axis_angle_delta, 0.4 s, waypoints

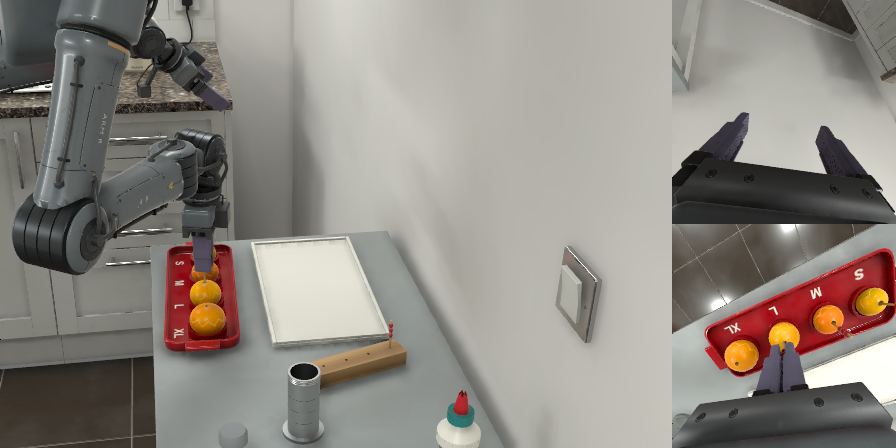R 193 -97 94, 1 4 -100, 51 86 4, 7. L 375 341 248, 73 18 -66, 2 96 28, 94. Base. Camera -244 -1402 854, 42 79 -45, 89 -46 3

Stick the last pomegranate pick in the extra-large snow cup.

right position: -0.1 -0.2 0.0; gripper: 2.6
left position: 0.0 0.0 0.0
base: 0.0 0.0 0.0
